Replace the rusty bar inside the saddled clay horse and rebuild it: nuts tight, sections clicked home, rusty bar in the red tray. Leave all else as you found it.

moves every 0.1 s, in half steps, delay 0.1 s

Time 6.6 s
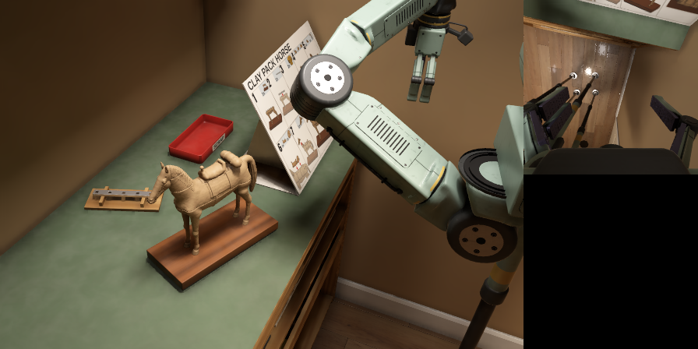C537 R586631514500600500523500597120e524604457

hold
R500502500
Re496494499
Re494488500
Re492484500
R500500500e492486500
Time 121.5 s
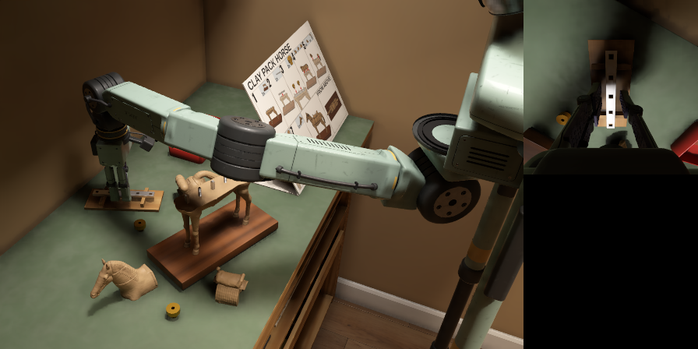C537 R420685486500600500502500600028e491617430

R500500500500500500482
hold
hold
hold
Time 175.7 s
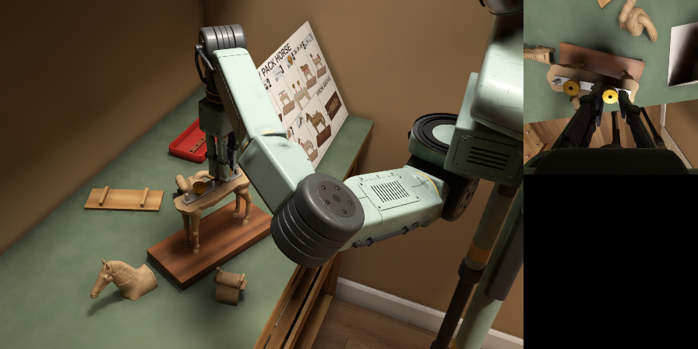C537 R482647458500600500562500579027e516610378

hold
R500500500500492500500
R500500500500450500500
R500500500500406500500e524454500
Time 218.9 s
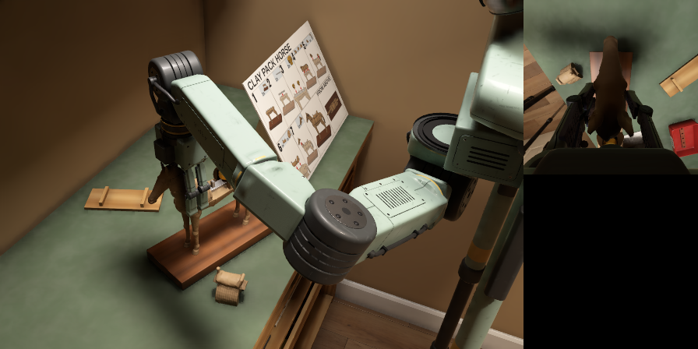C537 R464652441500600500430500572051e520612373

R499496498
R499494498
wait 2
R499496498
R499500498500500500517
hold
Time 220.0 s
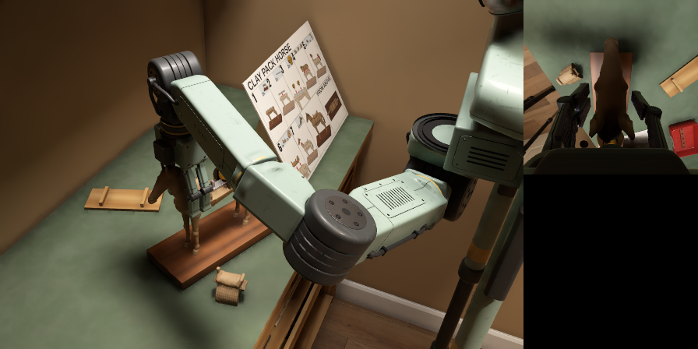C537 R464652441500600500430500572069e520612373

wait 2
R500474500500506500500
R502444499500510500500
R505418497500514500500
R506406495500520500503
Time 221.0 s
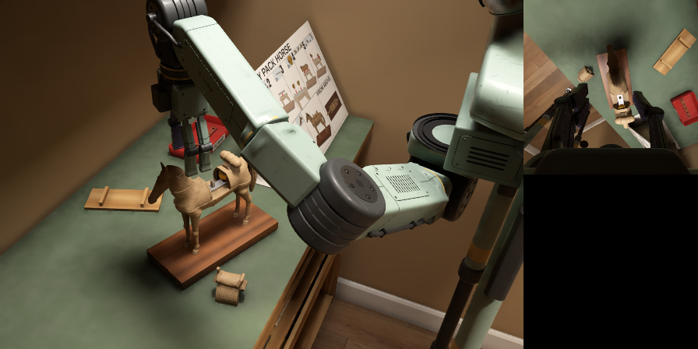C537 R467624438500600500451499587073e521602377

R531498468497532499500e535494475
R534522464498536501503e546500463
R535548461500536500500e549516455
R537570461502536499500e556522454
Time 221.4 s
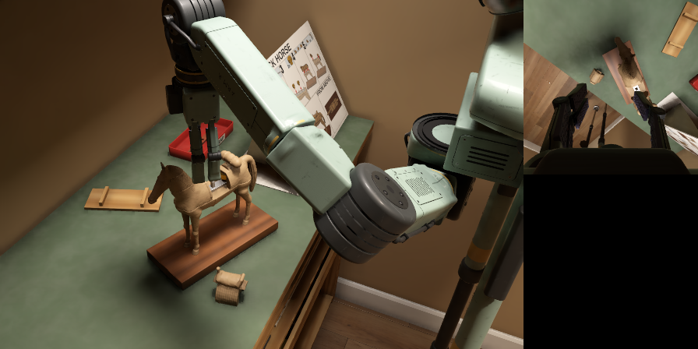C537 R474625431499600499474500597076e529600371

R536586463501534497500e551536454
R531590468500532500500e543540460
R527594474500530500500e538542464
R524598475500530500504e542528471
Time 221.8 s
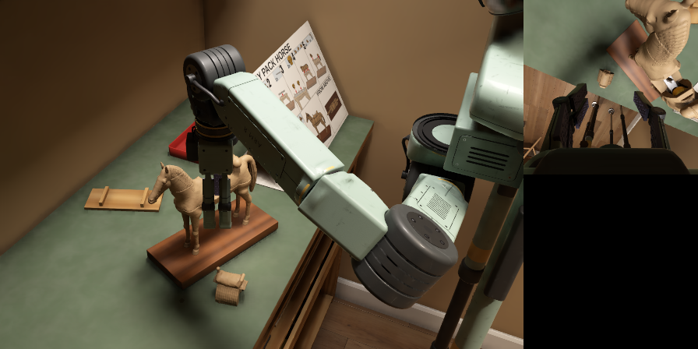C537 R481644423499600500500500600076e540608361

R517602481500532500500e535532475
R514598487500532500500
R509582491500524500500
R503558496500514500500
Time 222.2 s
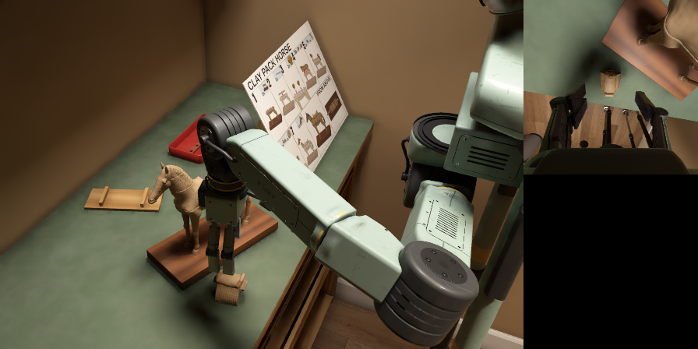C537 R485666419499600500524500597080e547617355

R502532499
hold
hold
hold
hold
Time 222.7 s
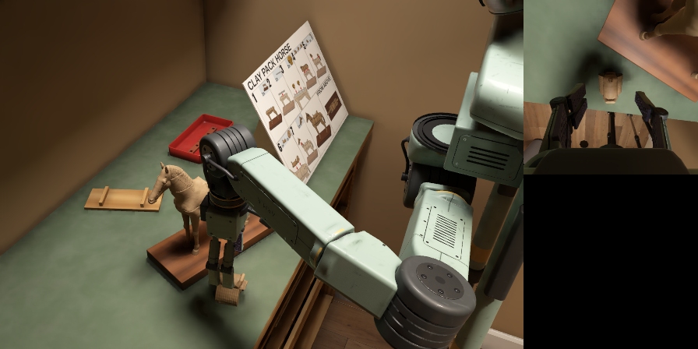C537 R485672419499600500528500596080e547622354

R500520500500500500497
R499540498
R497554499500500500494
R500556500500500500494
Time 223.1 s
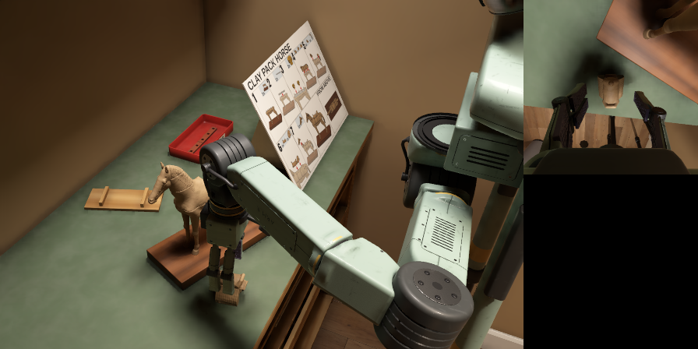C537 R485678418500600500528500596076e547624353

R500548500
R500536500
R500526500
R500520500
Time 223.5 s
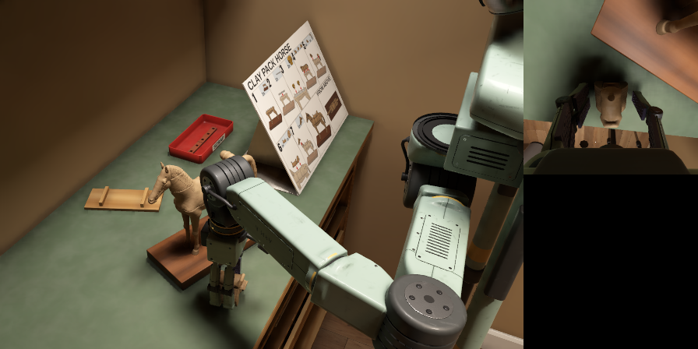C537 R485688419500600500528500596071e547629353

R500510500
hold
R500500500
R500500500500500500476
hold
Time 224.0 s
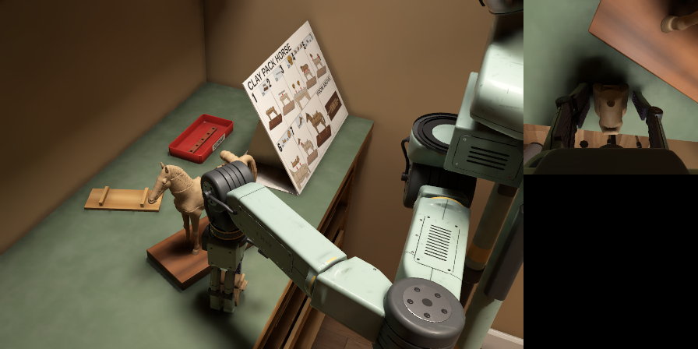C537 R485690419499600500528500596071e547630353

hold
hold
hold
hold
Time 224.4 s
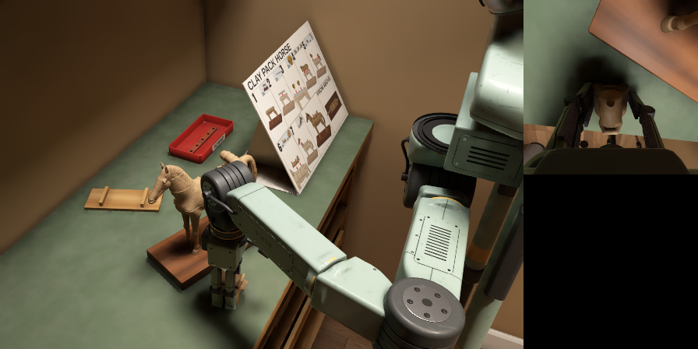C537 R485690419500600500528500596056e547630353

hold
hold
hold
hold
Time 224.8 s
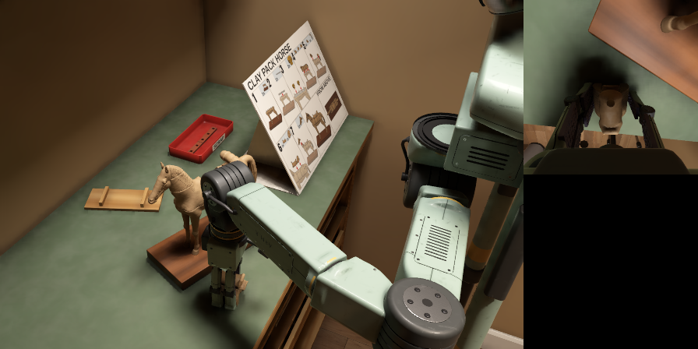C537 R485690419499600500528500596055e547630353

R500474500500496500500
R498446501500490500500
R499422503500486500500
R499404507500484500500
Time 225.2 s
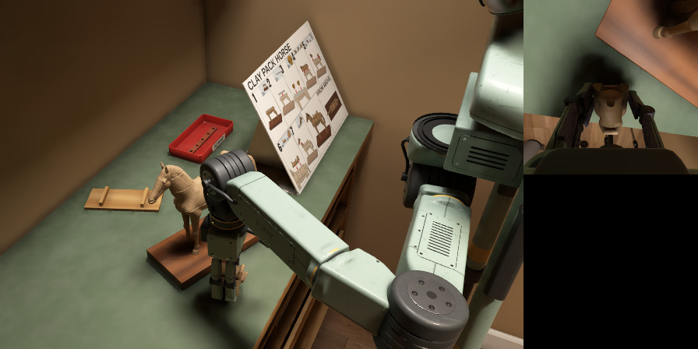C537 R485682419499600500523500597055e547627353

R496398511500482500500
R493398514500480500500
R494400520499480498500
R492400526499478498500e483432530
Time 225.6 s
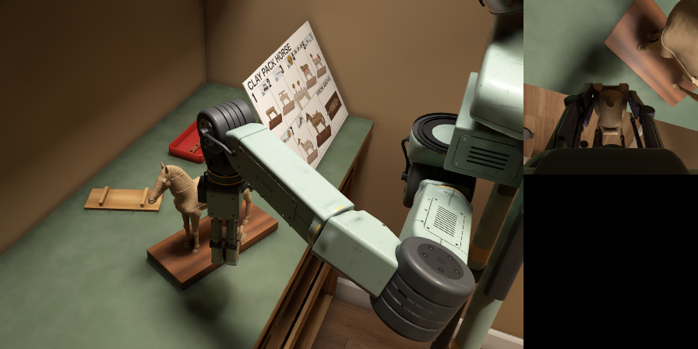C537 R484660421499600500509500600055e546616356

R490402531500476500500e483432535
R487406537500474500500e470454534
R486412544500470500500e454472537
R483420552500466500500e437488541
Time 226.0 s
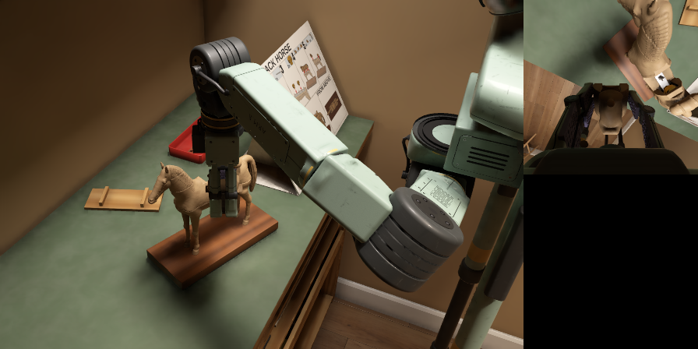C537 R482638429499600499489500599055e541603363

R484440554500466500500e438490543
R483454557502466499500e448486545
R483474557500464500500e460482541
R483494552500464500500e465490534
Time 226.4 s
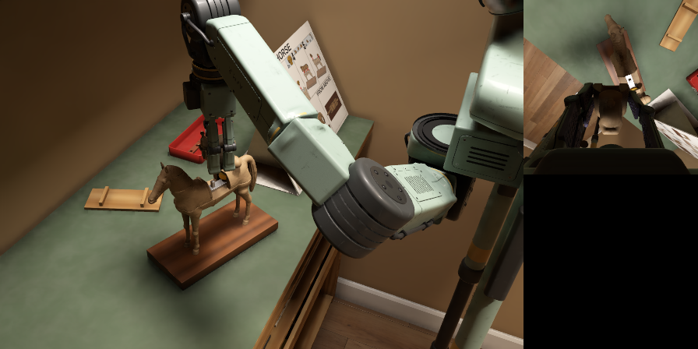C537 R479626441500600500463500593055e529599372

R486516544501466502500e474498524
R488534536501466502500e483502515
R492548526500466500500e485514505
R494556516500472500500e488522497
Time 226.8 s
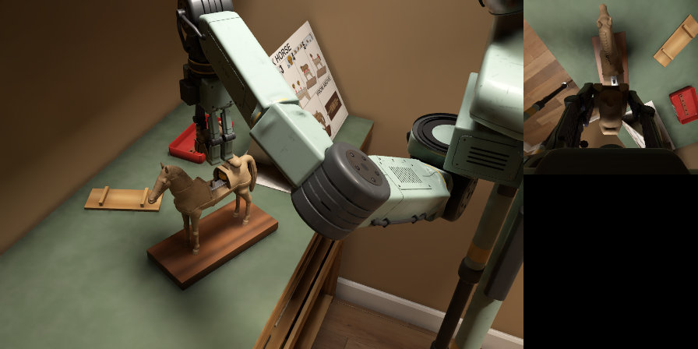C537 R476630450500600499440500580055e523598379

R496550506503482501500
R499536503503490501500
R500516500500496500500
hold
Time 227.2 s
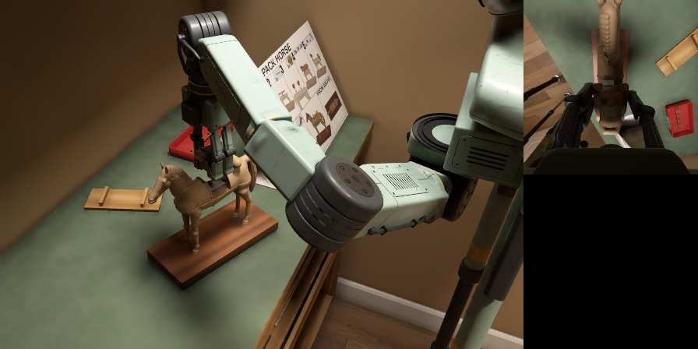C537 R475640452500600500430500572055e521602377

hold
hold
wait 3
R502508499
R502518499
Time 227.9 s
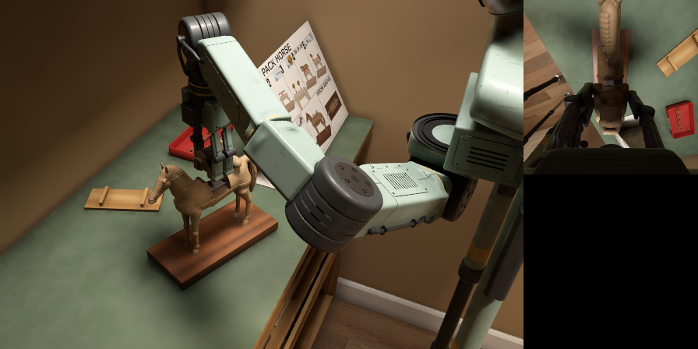C537 R475640452500600500430500572055e521602378

R502518499
R500512500
R500506500
hold
